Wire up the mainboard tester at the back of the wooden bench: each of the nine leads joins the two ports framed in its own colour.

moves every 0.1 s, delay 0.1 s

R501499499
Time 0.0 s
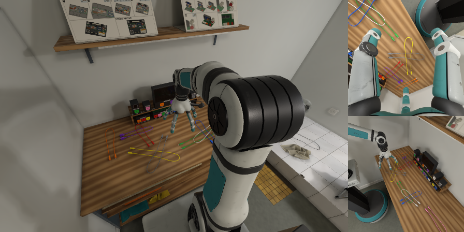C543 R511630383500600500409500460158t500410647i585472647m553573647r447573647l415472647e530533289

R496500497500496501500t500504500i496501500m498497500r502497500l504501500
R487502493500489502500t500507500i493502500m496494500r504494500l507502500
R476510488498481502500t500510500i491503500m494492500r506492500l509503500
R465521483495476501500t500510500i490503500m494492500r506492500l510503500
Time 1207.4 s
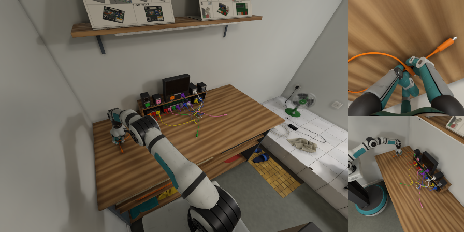C543 R401706404489599495409488459037t500528600i513495647m515521647r485521647l487496647e472603338

hold
Rt500500499i501500500
hold
Ri495502499m497496500r503496500l505502499
Ri495502500
Rm497496500
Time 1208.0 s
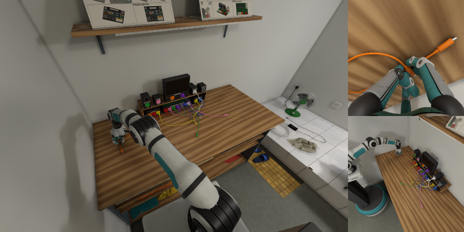C543 R401706404489599495409488459035t500528599i512496647m514520647r486520647l488496646e472603338

Rt500500501i497501500m497496500r503496500l504501500
Ri496501499m497496500r503496500l505501499
Ri495502498m498496500l505501499
Ri494502498m497496500r504497500
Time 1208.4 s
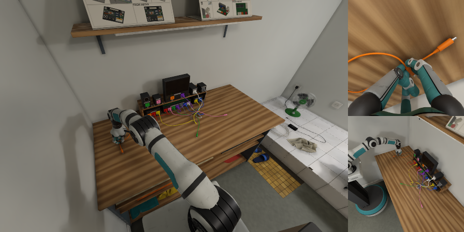C543 R401706404489599495409488459031t500528600i510497648m513517648r487516648l491497647e472603338

Ri493503496m496495499l505502498
Rt500500499i492503496m495495498r506497499l506502498
Ri492503495m492493496r508495497l507503497
hold
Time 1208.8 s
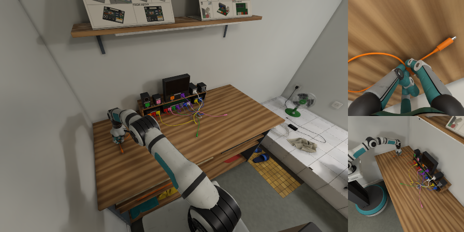C543 R401706404489599495409488459029t500528599i509497648m513516649r488515649l491497648e472603338

hold
hold
Rt500500501i498500498m497500498r503498498l500500499
Rm496502498l498499499
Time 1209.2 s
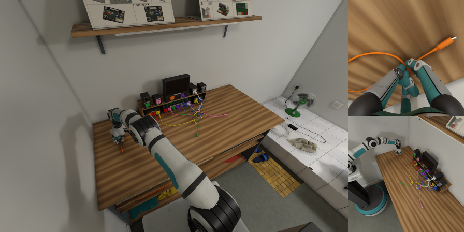C543 R401706404489599495409488459028t500528599i509498648m512514648r488515649l491497648e472603338

Ri498499498l497499500
Ri496500497m493501497r505497497l500500499
Ri495500497m491499496r506496496l504501497
Rt500500499i494501498m489498496r508495496l508502496
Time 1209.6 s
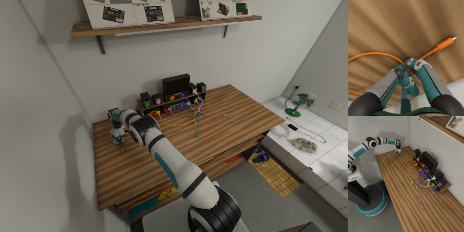C543 R401706404489599495409488459028t500528600i508497646m511515647r488516648l489497648e472603338

Ri495501499m490498497r510494495
Ri495502499m491499499l506501499
hold
hold
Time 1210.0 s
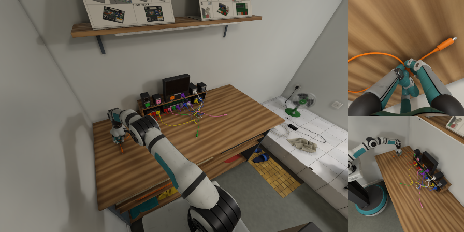C543 R401706404489599495409488459028t500528599i508497647m510515647r488515648l490497648e472603338

hold
hold
R502500499
R502499499
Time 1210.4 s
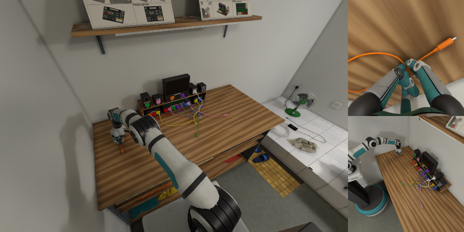C543 R401706404489599495409488459027t500528599i508497648m510515648r488515648l490497648e472603338

R501498499
R501496500
R501494500
R501492499
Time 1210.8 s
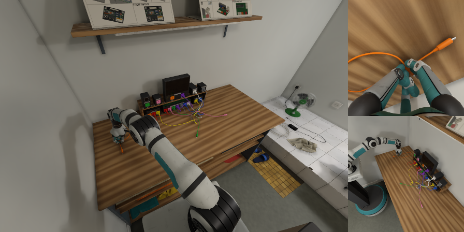C543 R401705404489599495409488459027t500528599i508497648m510515648r488514647l490497649e472603338

R501492499
R501491499
hold
hold
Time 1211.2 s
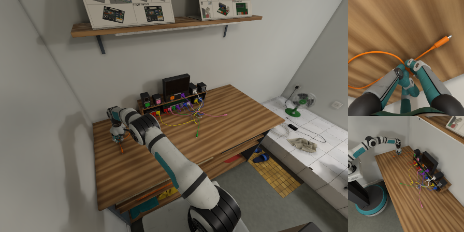C543 R401702404489599495409488459027t500528599i508497648m510515648r488514647l490497649e473601338

hold
hold
R500499499502500495500
R499500498504500491500
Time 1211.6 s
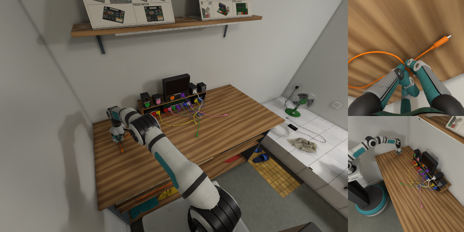C543 R401702404490599496409489459027t500528599i508497648m510515648r488514647l490497649e473600338

R498502497505500490500
R498502498505500491500
R499503499503500494500
R500503499501500496500
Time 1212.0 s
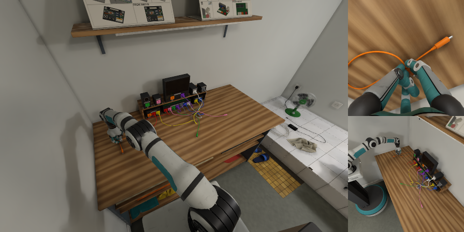C543 R401703403503600502409503459027t500528599i508497648m510515648r488514647l490497649e469606336

R502502500
R501501499
hold
hold
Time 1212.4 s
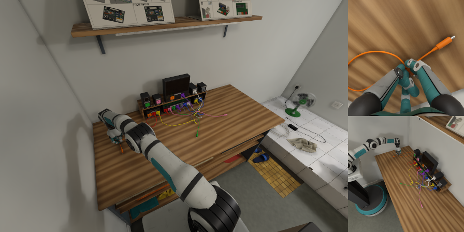C543 R400705403507600502409507459027t500528599i508497648m510515648r488514647l490497649e467611335

R502499499
hold
hold
hold
hold
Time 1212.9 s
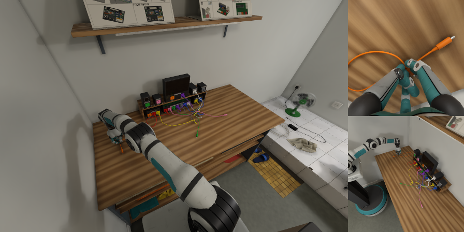C543 R400705403507600502409507459027t500528599i508497648m510515648r488514647l490497649e467610335

hold
R502498499
hold
hold
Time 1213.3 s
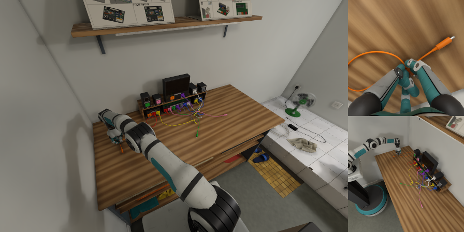C543 R400705403507600502409507459027t500528599i508497648m510515648r488514647l490497649e467610335

hold
hold
Rt500500499i503499500m503504500r497504500l501500500
Ri505498501l501500500
Rm503504500l501500500
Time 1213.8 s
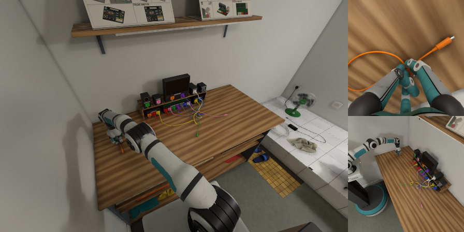C543 R400705403507600502409507459027t500528599i508497648m510515648r488514647l490497649e467610335

Rt500500501i502499501m503505500r497504500
Rt500500502i499500500m501501500r499501500l499500500
Rm499500501r500500501
Ri498501499m499498500r501499500
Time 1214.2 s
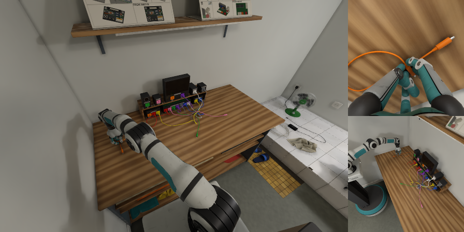C543 R400705403507600502409507459035t500528599i512496649m514520648r484519647l491497649e467610335

hold
Ri500500499
Rt500500499m500500499l499500499
Ri501500500r501501500l497499500
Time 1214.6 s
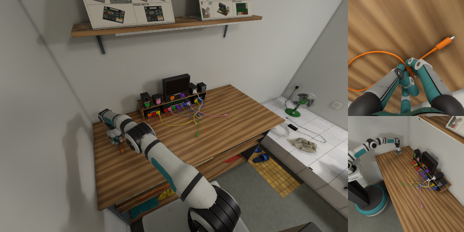C543 R400705403507600502409507459033t500528600i511496648m513519648r485518648l490497649e467610335

Rt500500499l498499500
Ri502500500l498499500
Rm501501499r500501499l498499499
Rt500500501i502499499
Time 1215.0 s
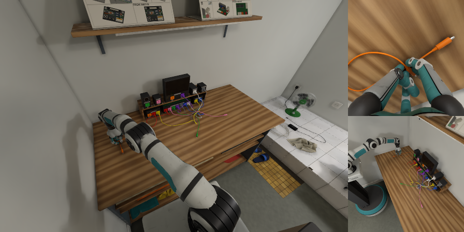C543 R400705403507600502409507459033t500528599i511496648m513519647r486519647l488496648e467610335

hold
Rl500500499
hold
hold
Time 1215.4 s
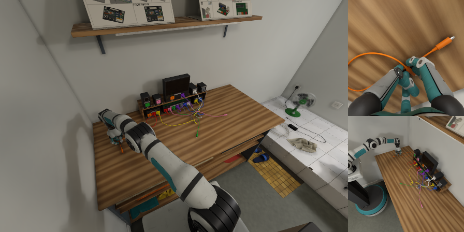C543 R400705403507600502409507459034t500528600i513496646m514519646r486519646l486495647e467610335

Rt500500499i502499500l498499500
hold
hold
Rl499500500
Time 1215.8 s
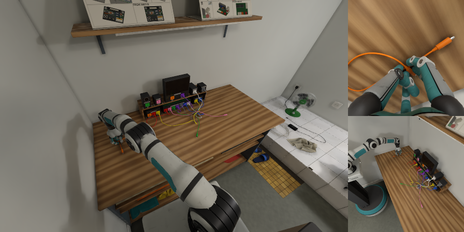C543 R400705403507600502409507459035t500528599i514495646m514519646r486519646l486495647e467610335

hold
Rt500500501
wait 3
R501499499500498503500
R500498500499496506500t500500499
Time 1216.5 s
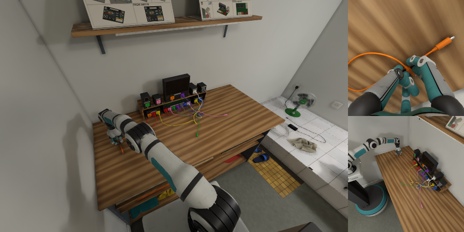C543 R400705403506600502409507459035t500528600i515495647m514519646r486519646l485495647e467610335

R500498500498495506500
R500500500498496505500
R500501499498497503500
R500501499
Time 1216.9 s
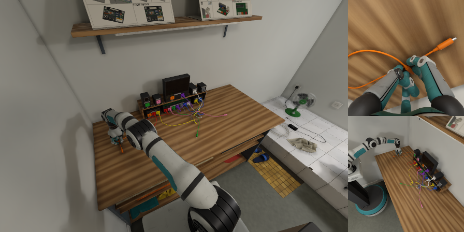C543 R400705403498600500412499453035t500528599i515495647m514519646r486519646l485495647e469606336

R501502499t500500501
R501501500500500501500
hold
R502499499
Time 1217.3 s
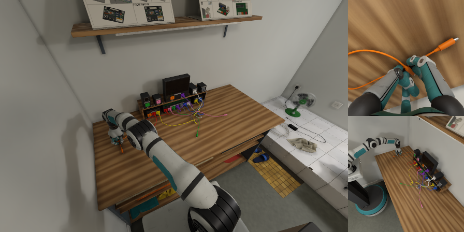C543 R399706403497600499412497452035t500528600i515495647m514519646r486519646l485495647e469607337

Rt500500499
hold
hold
Ri495502500m497496500r503496500l505502500
Rt500500501
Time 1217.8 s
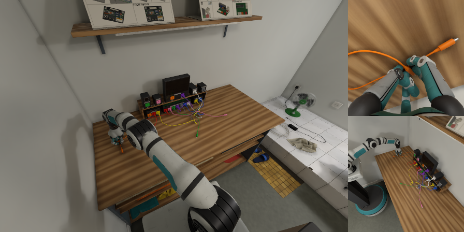C543 R399706403497600499412497453035t500528599i515495647m514519646r486519646l485495647e469607337

Rm497496500
Ri495502499m497496500r503496500l505501499
Ri495502499m496496500r504497500l504501500
Rm496497500r505497500l505501499
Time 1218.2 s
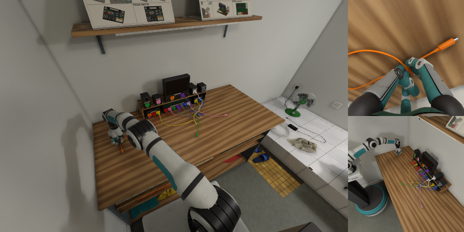C543 R399706403497600499412497453030t500528600i510497647m513516647r487516647l489497647e469607337

Rt500500499i495502499m495497499r506498499l505502499
Rm493496498r507497498l506502498
Ri494502498m491494496r509495496l507503497
hold
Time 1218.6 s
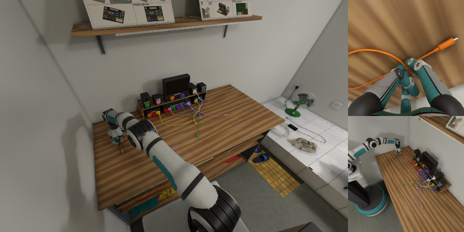C543 R399706403497600499412497452028t500528599i509497648m512515649r488515648l490497648e469607337

hold
R502499499t500500501i499500499m498499498r502498498l502501498
Ri501500499m497500498r503498498l501501499
R501498499i502500500r504499498l500501499
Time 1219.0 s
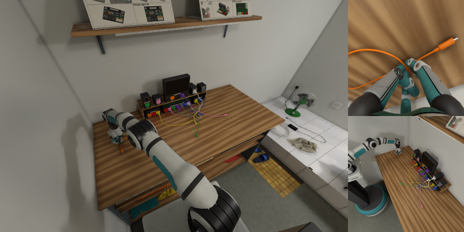C543 R399706403497600499412497453028t500528599i509497649m512515649r488514648l490497648e469607337

R501496499i501501499m495499497r506498497l502501498
R501494499t500500499i497502497m492497496r508498496l503502497
R501492500i494502497m490496496r509497496l505502497
R502492500
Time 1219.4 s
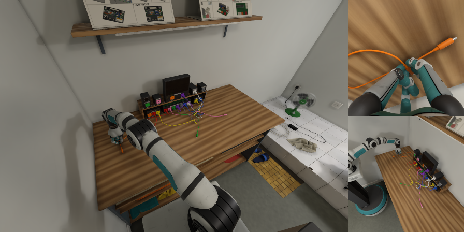C543 R399705403497600499412497453028t500528600i511497648m512515647r489514647l490497647e470606336

R502492499
R501494499i496501499m497498499r502499500l502501500
Rt500500501i494501497m495497498r504498499l504501498
Ri492502496m493496497r506497499l506502498
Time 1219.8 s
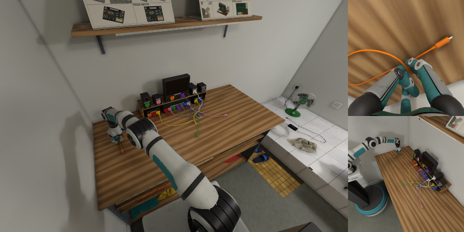C543 R399702403497600499412497453027t500528599i510497648m512515648r488514647l490497647e470604336

Ri491503495m491495496r508496497l508502496
R502498499i490503494m490495495r510496496
R504497500500502500500t500500499i490504494m489495495r511496495l510503494
R506495500500504500500
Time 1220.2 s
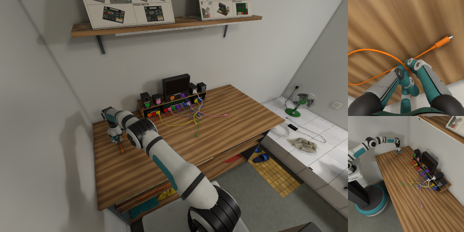C543 R399702403497600499412497453027t500528600i509497648m511514647r488514648l490497648e470604336

R508494500499506501500
R509493500499508502500
R512492501499509502500
R515491503499510502500
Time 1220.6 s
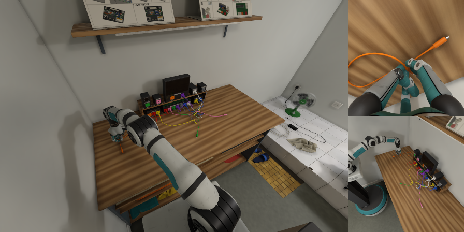C543 R402701403496600498408496460026t500528599i509497647m511514647r489514648l491497648e471600336

R517491504499511502500
R519491504500512502500
R523490505500513502500
R525490507499514502500
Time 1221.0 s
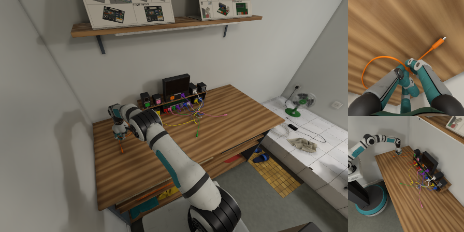C543 R408697405493600498403493476026t500528599i509497647m511514647r489514648l491497648e476592337

R527491509499514503500
R529491511500515503500
R531492512500516503500
R532492513500516503500
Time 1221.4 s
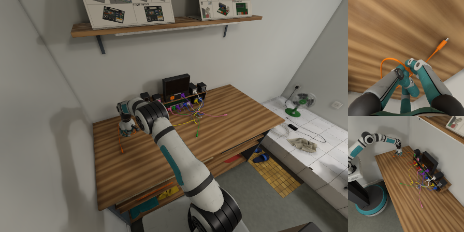C543 R419694409489599500401489497026t500528599i509497647m511514647r489514648l491497648e482584338

R533493515500516503500
R534493517501517503500
R534495518501517503500
R532495519501517503500
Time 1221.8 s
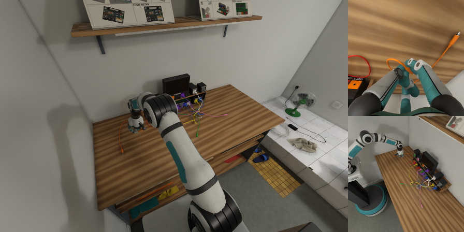C543 R430691415485599503403485519026t500528599i509497647m511514647r489514648l491497648e489576339

R530496520501517502500
R529497521502517502500
R527498521502517503500
R524498522502517503500
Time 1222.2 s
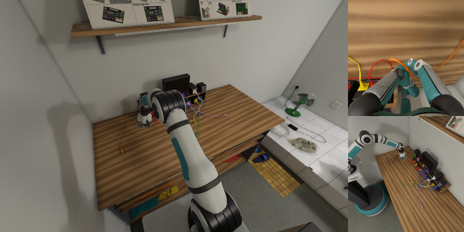C543 R445689425482598510413480545026t500528599i509497647m511514647r489514648l491497648e496574341

R521499522502516502500
R517500522502515502500
R513500521502515502500
R510500521502514502500
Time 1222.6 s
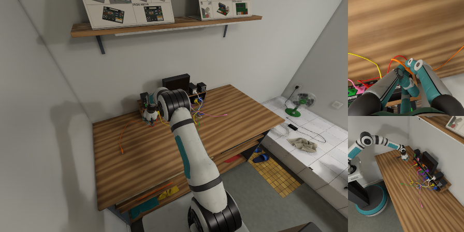C543 R453689435482597517427475564026t500528599i509497647m511514647r489514648l491497648e500575344

R507500520502513502500
R505501519502513502500
R502500517503512501500
R500501516502510501500
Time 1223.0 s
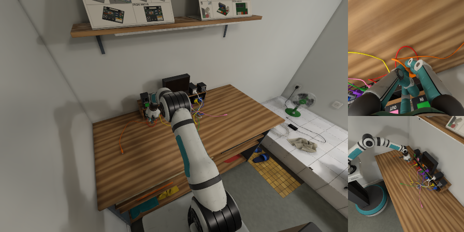C543 R456689443483596522441472575026t500528599i509497647m511514647r489514648l491497648e501579347

R497500514502509501500
R497501512502508501500
R497500509502507501500
R498501507501505500500
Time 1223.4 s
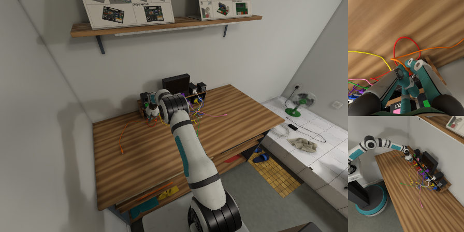C543 R455690450485595527453469583026t500528599i509497647m511514647r489514648l491497648e499584349

R499500504
hold
hold
hold
R500502500500501501500
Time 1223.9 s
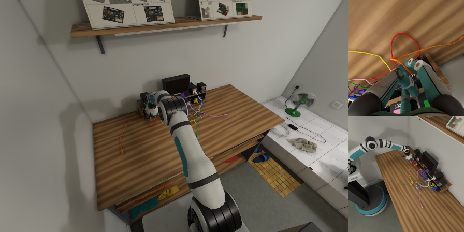C543 R454691453487595529458468585026t500528599i509497647m511514647r489514648l491497648e499587350

R499506500
R499510501
R498511502
R497512503499501500500
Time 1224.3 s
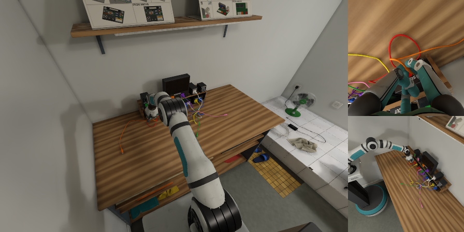C543 R454693453486595529459468585026t500528599i509497647m511514647r489514648l491497648e498589351

R496511503
R496509504
R497507504
R498504504
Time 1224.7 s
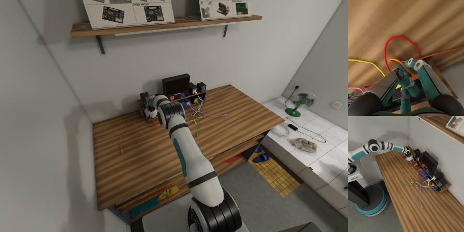C543 R452699455487595528460469586026t500528599i509497647m511514647r489514648l491497648e497595353

R498501504500501501500
hold
hold
hold
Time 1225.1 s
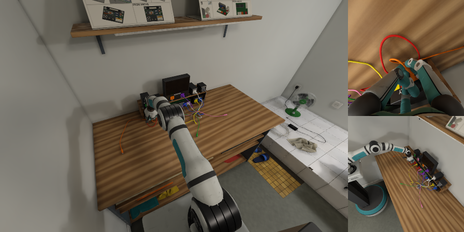C543 R451700457486595528461469587026t500528599i509497647m511514647r489514648l491497648e496599353

hold
R500499501
R499500503
R499500503
R499499502
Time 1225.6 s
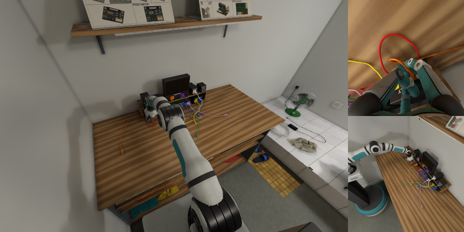C543 R450700458486595528461469587026t500528599i509497647m511514647r489514648l491497648e496600354

R500498501
R500498502
R500498502
R500499501
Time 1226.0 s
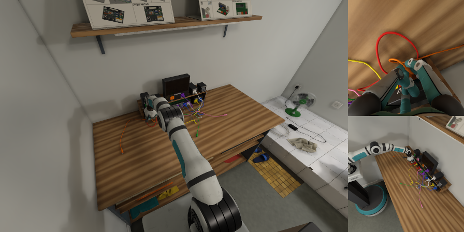C543 R450700458486595528461469587026t500528599i509497647m511514647r489514648l491497648e496602354

hold
hold
hold
hold
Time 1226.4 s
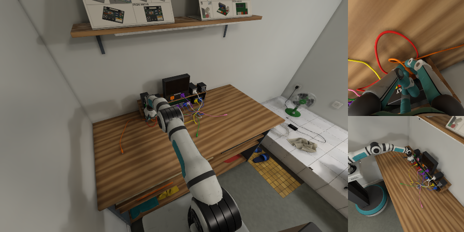C543 R449700459486595528461469587026t500528599i509497647m511513647r489513648l491497648e496602354

R501498500501499500500
R501498501502499500500
R500498501502499500500
R500498501502499501500
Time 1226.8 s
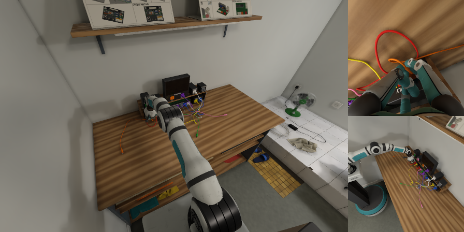C543 R450700459486595529460468586026t500528599i509497647m511513647r489513648l491497648e496602354

R500497501503499501500
Rt500500501i498502498m497500499l503502498
R500497501502499500500i497503498m496500499l504503497
Ri496504497m495501498l506504496
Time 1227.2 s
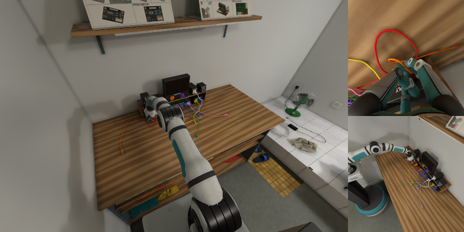C543 R449700459485594531459466585026t500528599i510496648m512513647r489513647l491496648e496600354

Ri493506495m492501497r508498496l507506495
Rt500500499i492506495m490500496r506498497l507507495
Rm489498496r505499498l507508495
hold
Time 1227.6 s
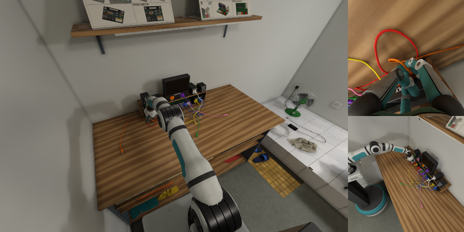C543 R449700459485594531459465584026t500528599i510497647m511514647r489513647l491497647e496600354

R500497501t500500501i497500499m497499500l502500500
R500496501501500501500i496500499m496497500r505499498l503500499
R501496500i494500498m495496499r504499498l505500498
R501497500502500501500i492502497m493496498l507502497
